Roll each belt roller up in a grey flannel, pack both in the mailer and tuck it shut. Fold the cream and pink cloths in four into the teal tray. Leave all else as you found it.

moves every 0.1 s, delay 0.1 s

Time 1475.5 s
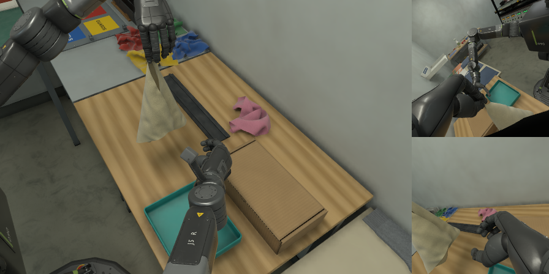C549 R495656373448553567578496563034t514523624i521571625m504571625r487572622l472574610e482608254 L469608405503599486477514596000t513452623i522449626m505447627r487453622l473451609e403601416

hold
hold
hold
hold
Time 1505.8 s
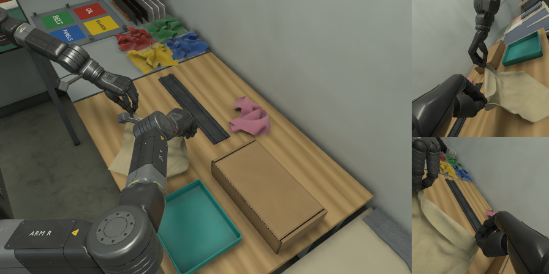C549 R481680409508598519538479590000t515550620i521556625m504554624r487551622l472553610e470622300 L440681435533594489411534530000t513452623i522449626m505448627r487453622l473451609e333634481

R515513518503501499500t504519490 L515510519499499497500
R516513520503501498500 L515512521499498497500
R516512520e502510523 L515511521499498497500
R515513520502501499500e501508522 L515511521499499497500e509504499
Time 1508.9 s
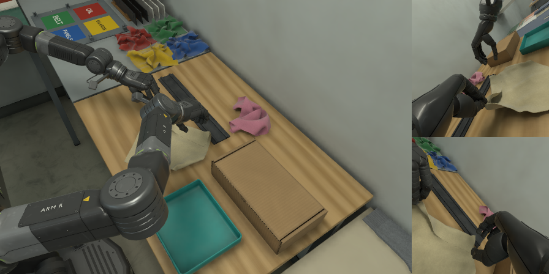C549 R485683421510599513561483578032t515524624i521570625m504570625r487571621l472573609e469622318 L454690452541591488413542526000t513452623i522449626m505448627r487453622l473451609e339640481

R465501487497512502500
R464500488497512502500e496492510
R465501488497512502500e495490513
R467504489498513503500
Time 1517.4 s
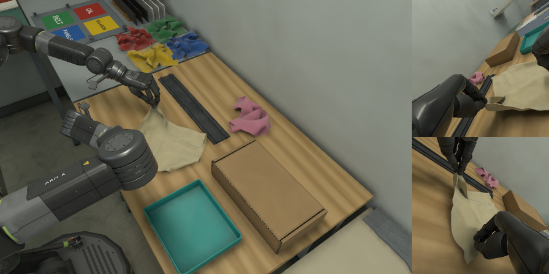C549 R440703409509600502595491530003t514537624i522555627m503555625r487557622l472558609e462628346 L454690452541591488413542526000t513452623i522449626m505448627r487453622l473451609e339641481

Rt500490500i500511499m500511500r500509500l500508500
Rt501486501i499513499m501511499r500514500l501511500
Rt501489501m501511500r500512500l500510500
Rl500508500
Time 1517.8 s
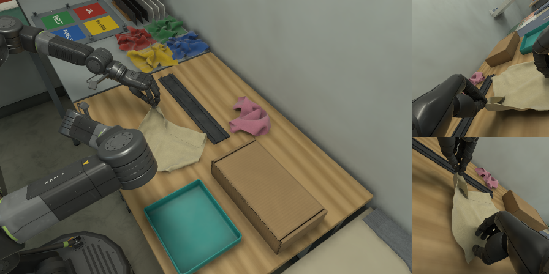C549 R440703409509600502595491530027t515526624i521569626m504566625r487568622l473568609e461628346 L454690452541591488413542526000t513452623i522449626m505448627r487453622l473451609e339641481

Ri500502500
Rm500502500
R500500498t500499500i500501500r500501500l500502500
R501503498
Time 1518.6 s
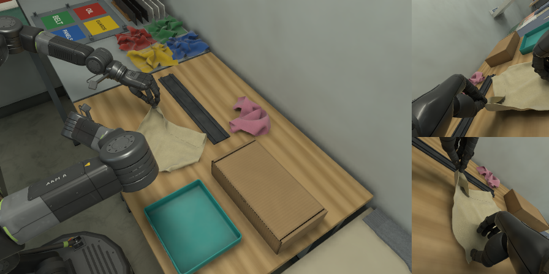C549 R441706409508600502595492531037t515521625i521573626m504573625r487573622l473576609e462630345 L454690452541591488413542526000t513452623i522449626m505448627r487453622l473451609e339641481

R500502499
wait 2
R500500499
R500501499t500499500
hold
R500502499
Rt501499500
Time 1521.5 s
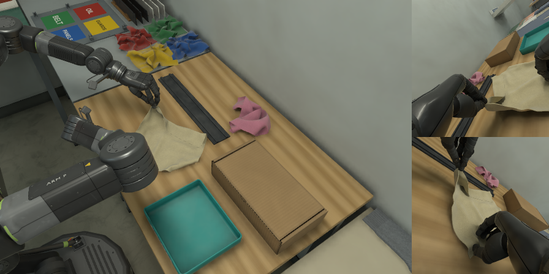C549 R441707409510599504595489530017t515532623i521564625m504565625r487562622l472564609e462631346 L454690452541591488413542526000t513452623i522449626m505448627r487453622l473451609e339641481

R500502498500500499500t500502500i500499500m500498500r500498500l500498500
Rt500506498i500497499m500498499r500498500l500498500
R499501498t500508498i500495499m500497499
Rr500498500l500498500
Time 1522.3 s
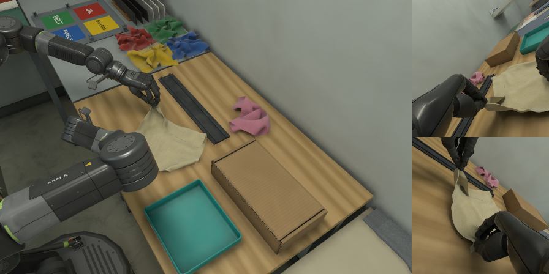C549 R441708408511599504595488530007t516539622i521560625m504562625r487558622l472560609e462631346 L454690452541591488413542526000t513452623i522449626m505448627r487453622l473451609e339641481

Rt499490502i500502500
Rt499488503
Rt499489502
Rt500490502
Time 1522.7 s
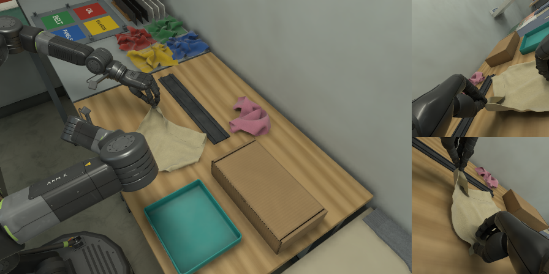C549 R441707409511599504595488530014t515533624i521562625m504563625r487563622l473565609e462631346 L454690452541591488413542526000t513452623i522449626m505448627r487453622l473451609e339641481

Rt500491502
Rt500492502
Rt500498501r500497500l500497500
R499503499499499501500t501505499i500498500m500498500r500495500l500495500
R500503499499499502500t501500500i500501500m499500500r500498500l500498500
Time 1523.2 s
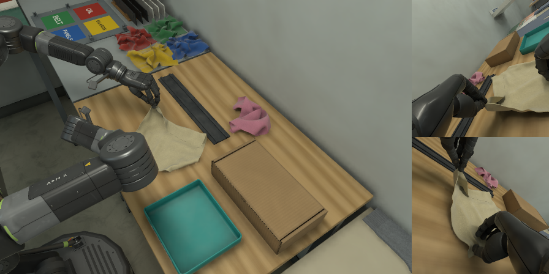C549 R441707409510599503595489531015t514532624i521562625m504563625r487561622l473562609e462631346 L454690452541591488413542526000t513452623i522449626m505448627r487453622l473451609e339641481

R500502498499500502500t501504499i500499500m500499500r500497500l500497500
R501501498499500502500t500497501i500501500r500500499l500501500
Rt500503500i500497500m501498500r500497500l500498500
R500502499t500497501i500500501m500499500r500501500l500501500
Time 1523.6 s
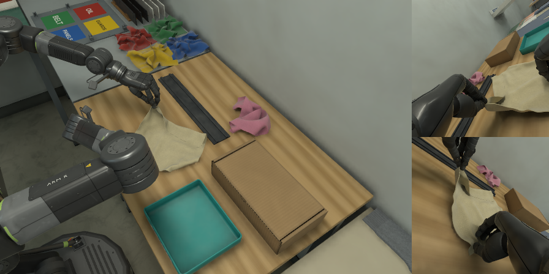C549 R441707409508600502595492531012t515535623i521562625m504562625r487559621l473561609e462631345 L454690452541591488413542526000t513452623i522449626m505448627r487453622l473451609e339641481

R500502498501500499500t500501500i500499500r500498500l500498500
Rt501508498i500495498m500497499r500498500l500498500
R500502498500500499500t502518493i499489496m500494498l500497500
Rt503526488i499486494m500492496
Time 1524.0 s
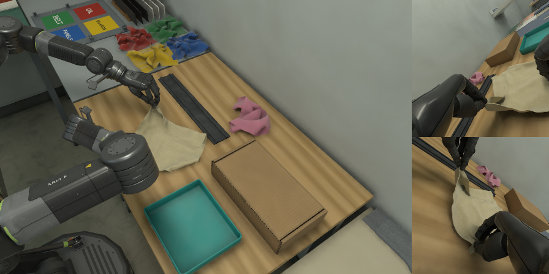C549 R441708408508600503595491531000t516543621i521557624m504558624r487557622l472559609e462632345 L454690452541591488413542526000t513452623i522449626m505448627r487453622l473451609e339641481

R500500499500500499500i499488495m500493497r500499500
R500501499l500499500
R500501499501500499500t504520490r500499500
R500502498i500486495r500498500l500499500
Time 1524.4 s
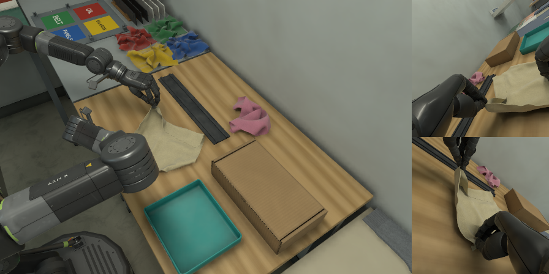C549 R441708409510599503594490531000t515545621i520558624m504556623r487556622l472557609e462632346 L454690452541591488413542526000t513452623i522449626m505448627r487453622l473451609e339641481

Rm501495499l500499500
Rt504520490
Rt504520490i499485494l500499500
Rt504521490m500494498r500499500l500499500
R499503499
Ri499484494l500499500
Rt504521489r500499500
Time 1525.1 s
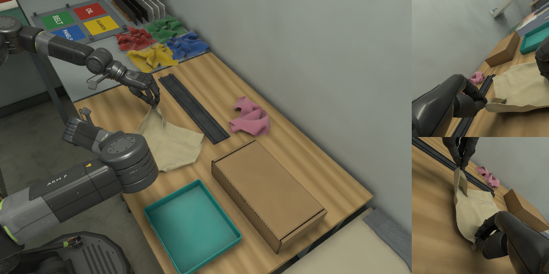C549 R441708409510599504594489531000t515545621i521558625m504555624r487553622l472555609e462632346 L454690452541591488413542526000t513452623i522449626m505448627r487453622l473451609e339641481

Rl500499500
R500503499
R500499498 L499496498500500501500
R500495498t504522489 L498492497500499502500
R501489498499499500500m500493497 L497488496501498503500
R501484498i499483493 L496486496501497504500
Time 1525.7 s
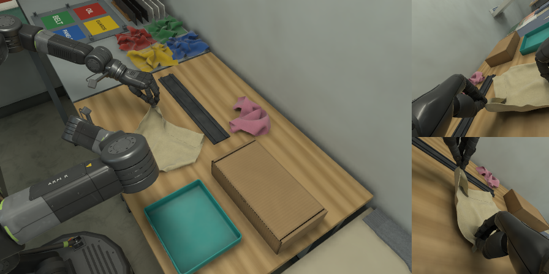C549 R441706408510599503594490532000t515546621i521558625m504555624r487553622l472555609e462631345 L453688452538592489412540525000t513452623i522449626m505448627r487453622l473451609e339638481

R501482497500498501500r500499500l500499500 L495483496501497505500
R502483496501498501500m501493497 L494482496502496505500
R503482495501497501500 L494481495502496505500
R504481495501497502500e504486485 L493479495501495505500e499484499
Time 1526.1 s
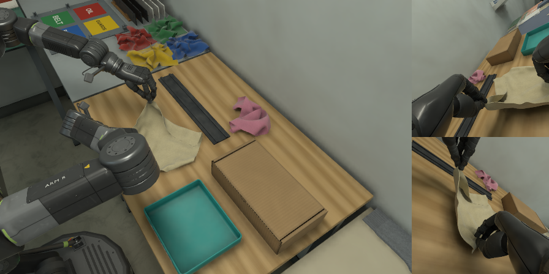C549 R442699407509600504593490534000t515546621i522557625m504555624r487552622l472554609e464627341 L451681451532594492408533521000t513452623i522449626m505448627r487453622l473451609e339633481

R504480494502496502500e504485483 L492477495501495505500e496483499
R505478494502496501500 L491476495501494505500e498483498
R505475492502495501500 L491476494501494505500
R505473492502495501500 L490476493501493504500
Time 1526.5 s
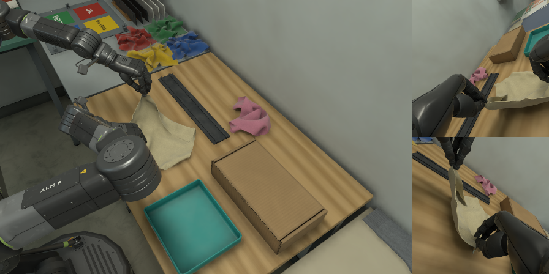C549 R444690405506600507591491540000t515546621i522557625m504555624r487552622l472554609e465620333 L447672449526596496405527513000t513452623i522449626m505447627r487453622l473451609e337626480

R505470492502494501500 L488476491500493504500
R505467491502493501500 L486474491500492505500
R505466491502492502500 L485473490500491505500
R505466491502492502500e501486469 L484474489501491504500
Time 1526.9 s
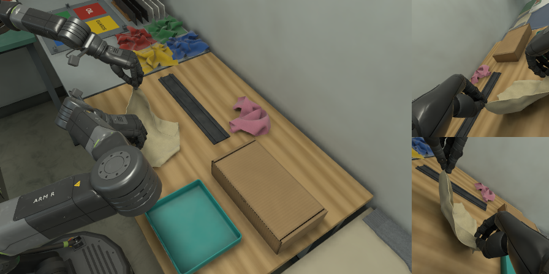C549 R446677402504599510587492548000t515547621i522557625m504555624r487552622l472554609e467615321 L441662446521598499402521502000t513452623i522449626m505448627r487453622l473451609e335620479

R504467491502492501500e499485471 L484476490501492503500
R503468492503493501500 L485476491500492502500
R503469493503493501500 L484476490500491502500e495483495
R503469493503493501500 L483477489500491501500e495483494
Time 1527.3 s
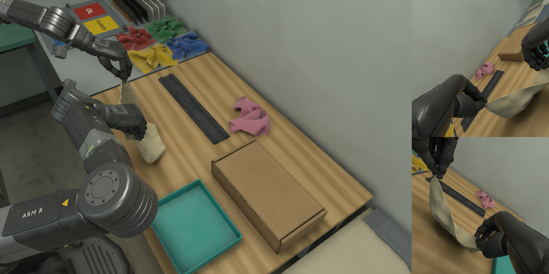C549 R448664400501599514581491557000t515547621i522557625m504555624r487552622l472554609e467610310 L434652443517598501402517489000t513452623i522449626m505448627r487453622l473451609e333614477

R503469493503493501500 L483477489500491500500
R502469493504493500500 L483477489500491500500
R502471493504493500500 L483479489500491501500
R501474494504494500500 L484480489500492501500
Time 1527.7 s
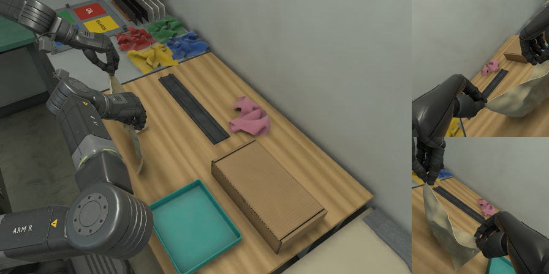C549 R449652397499598519575489565000t515547621i522557625m504555624r487552622l472554609e466608300 L427643438517598503404517477000t513452623i522449626m505447627r487453622l473451609e330609475

R501479495503495500500 L487484492500493500500
R501484496502497500500 L491488494500495500500
R500490498501498500500 L495494496
L498497498
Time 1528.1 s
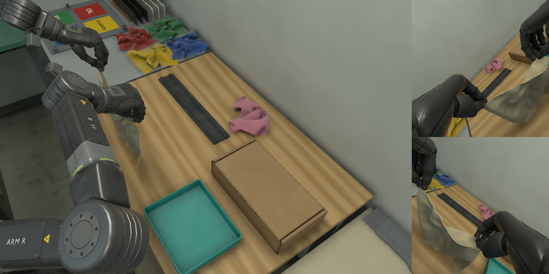C549 R449645396498598522572487568000t515547621i522557625m504555624r487552622l472554609e465608296 L423638436517598505406517470000t513452623i522449626m505447627r487453622l473451609e329605474

hold
hold
hold
hold
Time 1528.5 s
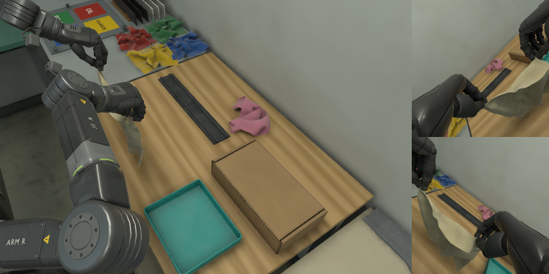C549 R449645396498598522572487569000t515547621i522557625m504555624r487552622l472554609e465608296 L423638436517599505406517470000t512452623i522449626m505447627r487453622l473451609e329605474

L499499499501499500500
hold
Rt504521489 L500499499500500500500
hold
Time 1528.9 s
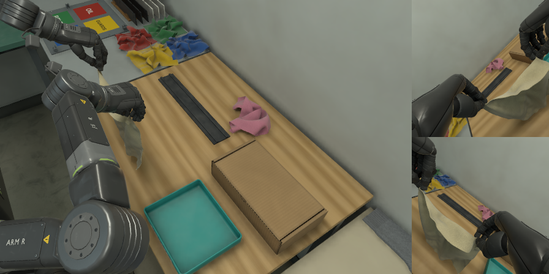C549 R449645396498598522572487569000t515547621i522557625m504555624r487552622l472554609e465608296 L423638436516599505406517469000t512452623i522449626m505447628r487453622l473451609e330605474

hold
hold
hold
hold
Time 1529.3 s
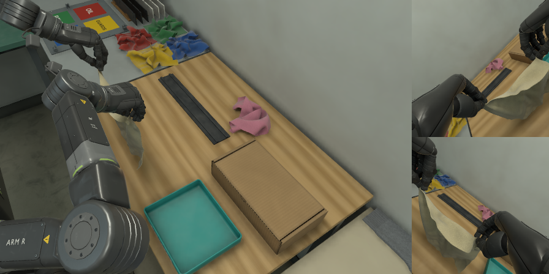C549 R449645396498598521572487569000t515547621i522557625m504555624r487552622l472554609e465608296 L423638436516599505406517469000t512452623i522449626m505447628r487453622l473451609e330605474

hold
hold
hold
hold
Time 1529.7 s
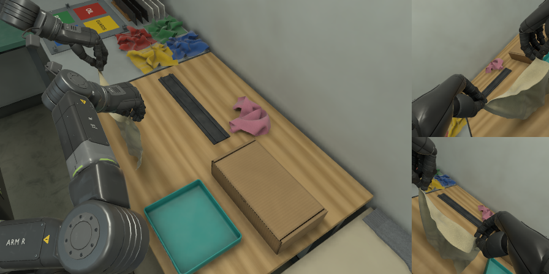C549 R449645396498598521572487569000t515547621i522557625m504555624r487552622l472554609e465608296 L423638436516599505406517469000t512452623i522449626m505447628r487453622l473451609e330605474

hold
hold
hold
hold
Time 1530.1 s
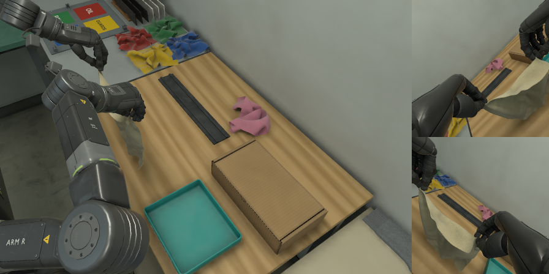C549 R449645396498598521572487569000t515547621i522557625m504555624r487552622l472554609e465608296 L423638436516599505406517469000t512452623i522449626m505447628r487453622l473451609e330605474

hold
hold
hold
hold
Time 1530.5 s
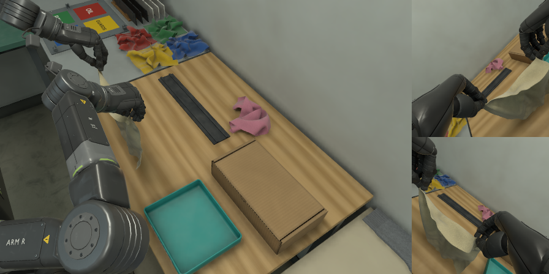C549 R449645396498598522572487569000t515547621i522557625m504555624r487552622l472554609e465608296 L423638436516599505406517469000t512452623i522449626m505447628r487453622l473451609e330605474

hold
hold
hold
R494500494497499502500 L494499494498500504500
R488502488494498505500e497495496 L488498487495500508500
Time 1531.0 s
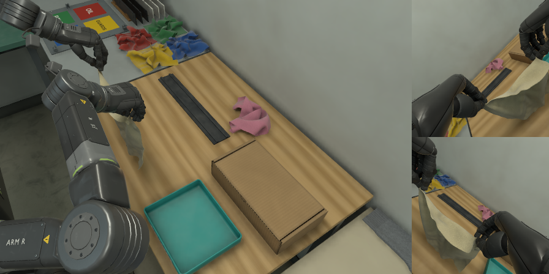C549 R449645396497598521571487569000t515547621i522557625m504555624r487552622l472554609e465608296 L423638436516599505406517469000t512452623i522449626m505447628r487453622l473451609e330605474

R482503483492497508500 L483497481493500511500e502490495
R479504480491497510500 L480497478492501513500e502488494
R478504478490497510500 L479498478491501514500
R478505478490497510500 L479499478491501514500
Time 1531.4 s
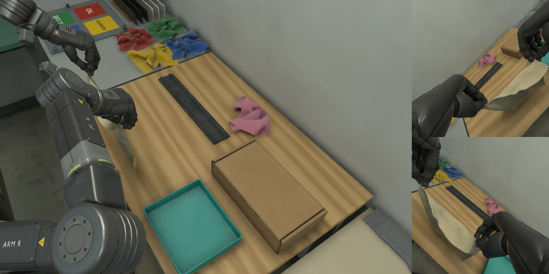C549 R441647388485598509569504572000t515547621i522557625m504555624r487552622l472554609e464607294 L416638428500600494405498469000t512452623i522449626m505447628r487453622l473451609e331601472

R479507480491497510500 L479501479492501513500
R480508480492497511500 L479504479493501512500
R480510480493497511500 L480507479494501512500
R481511481493498510500 L481510480494501511500
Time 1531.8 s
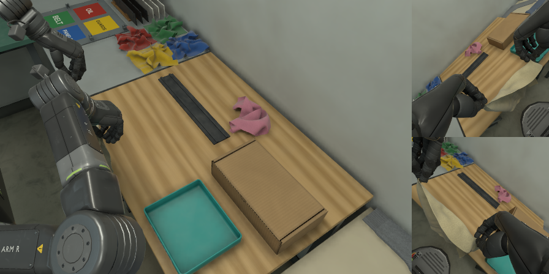C549 R432650379471596496564523573000t514547621i522557625m504555624r487552622l472554609e465609291 L406639419482597483407478472000t512452623i522449626m505447628r487453622l473451609e333600471

R485513484494498509500 L485513485494501510500
R489514490495498508500 L490515490495501508500
R494519495496498507500 L495519495496501507500e506505502
R498523499496498505500 L499523498497501506500t507476487e506506503
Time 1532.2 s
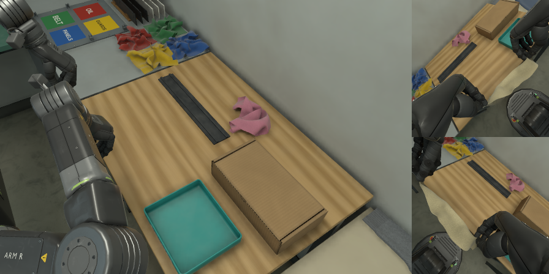C549 R426656373459590488558536573000t514547621i522557625m504555624r487552622l472554609e466613290 L400644413469592477410463475000t512449622i521453624m505445629r487453622l473451609e335601472

R501527500497499504500 L501527500497501505500e506510505
R501529500498499504500 L501529500498501504500e507511505
R500529500498499503500 L500529500498501503500
R500527500 L500528500
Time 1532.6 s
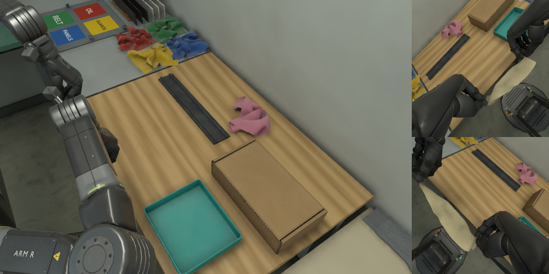C549 R426668373454587483554543572000t514547621i522557625m504555625r487552622l472554609e468619291 L400656413462589474413456478000t512449622i521453624m505445629r487453622l473451609e338606474

R503523502e503509501 L503524503
R507520504501501499500e502508501 L508522506501499499500
R512518508502501497500e503508502 L515520510502499497500
R516517510503501496500e503508503 L520519513503499496500
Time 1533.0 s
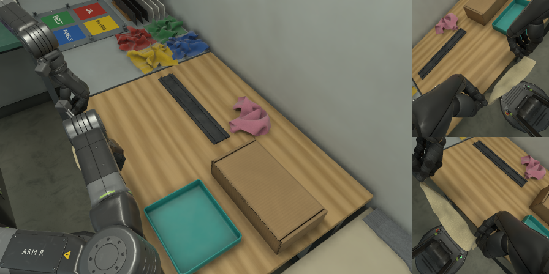C549 R428678375454587483555543572000t514547621i522557625m504555625r487552622l472554609e469623292 L403667414462589473413456478000t512449622i521453624m505445629r487453622l473451609e341610475

R518514512503501496500 L523517515503500495500
R518512512503501496500 L523516515503499495500
R517509511503502495500 L522513514503499495500
R516508510503502494500 L520512513503499494500
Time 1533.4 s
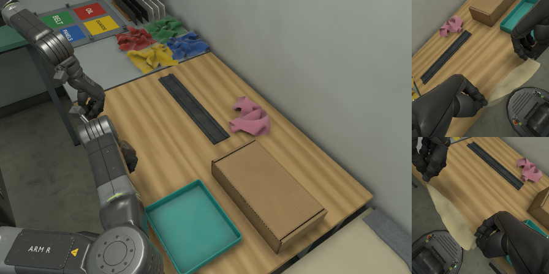C549 R436684380459590487558537573000t514547621i522557625m504555625r487552622l472554609e470626294 L413674421468592477411463475000t512449622i521453624m505445629r487453622l473451609e345614476

R515506509503501494500 L519511513504499494500e507503499
R514505509504501493500 L519511512505499493500e506501499
R514504509504502493500 L519510512505499493500
R515504509504502493500t504521489 L519509513505499493500
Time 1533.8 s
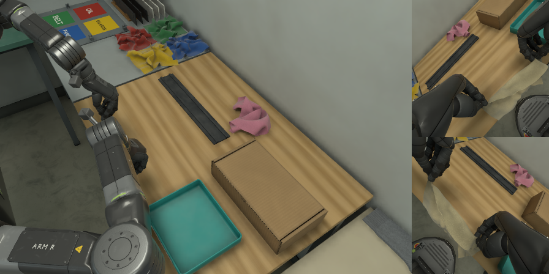C549 R443687384467594492562528573000t514547621i522557625m504555625r487552622l472554609e471628295 L422680427476595482408472473000t512449622i521453624m505445629r487453622l473451609e347615476

R515503510504501492500 L519507513505499493500
R515503510504501492500e500499506 L519506512505499493500
R515502510504501493500 L520505512505500493500
R516501510504501493500l500499500 L519505512505500494500
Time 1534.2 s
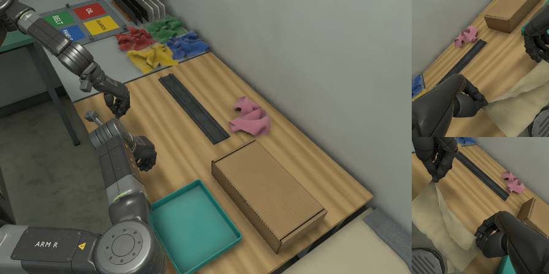C549 R450689389477597498566517573000t514547621i522557625m504555625r487552622l472554609e471628297 L431683432486598488406483470000t512449621i521453624m505445629r487453622l473451609e350617476

R516501511504501492500m501492497 L519504512505499494500
R517501511504502492500 L519503512505499494500
R517500511504501493500i498483493r500499500 L519503512505500494500e508502498
R517500511504501493500m500492496 L519503513505500493500e507501498
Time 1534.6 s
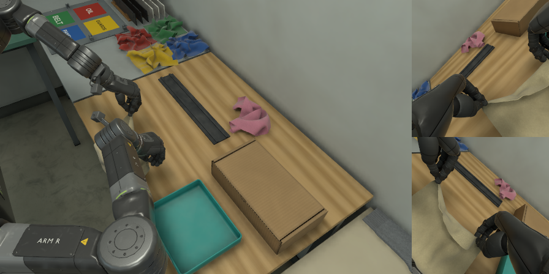C549 R458690394487599504569506572000t515547621i522557625m504555625r487552622l472553609e471629299 L439685438494600495405492469000t512449621i521453624m505445629r487453622l473451609e354619475

R516501511503501493500 L518502512505500493500
R517501511503501494500 L518501512504500493500
R518501511503501495500m501492496 L518502512504500492500t507477487
R519500512503501496500t504522489e501502504 L519501512504500491500
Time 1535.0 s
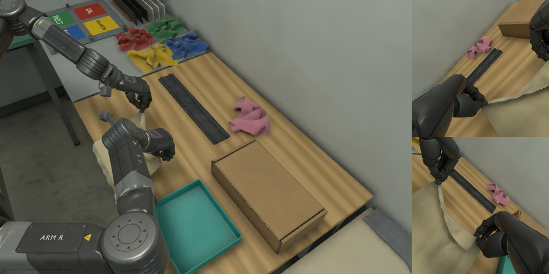C549 R466690399496600508570497572000t514547621i524555625m504555625r487551622l472553609e472631302 L448687444503600501405503469000t512449621i521454624m505445629r487453622l473451609e356621475

R519500513503500497500e501501505 L519501513503500491500
R520500513504500497500e500503507 L519501513503500490500
R519500512504500497500m500491496 L518501513503499490500
R517499511503500497500 L516501511503500491500
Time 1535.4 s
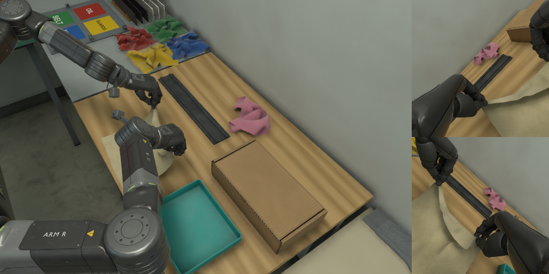C549 R474691405500599513570491571000t515548621i524556625m504555625r487551622l472553609e472632304 L457687450516598506406517469000t512449621i521454624m505445629r487453622l473451609e358625475

R513501508502501498500 L513502509502500493500
R509499506502501498500i496484493 L510500506502500494500
R505499503l500499500 L504499503
hold
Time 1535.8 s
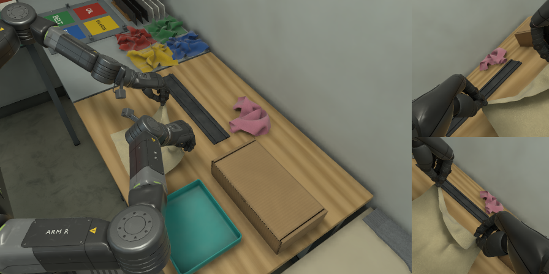C549 R480691408503599515570487570000t514548621i522556625m503555625r487551622l472553609e472633306 L463688453525596509409527470000t512449621i521454624m505445629r487453622l473451609e358629475

L499498499
Ri499483493r500499500
hold
R503499501501500500500t506522488 L501500502500500499500
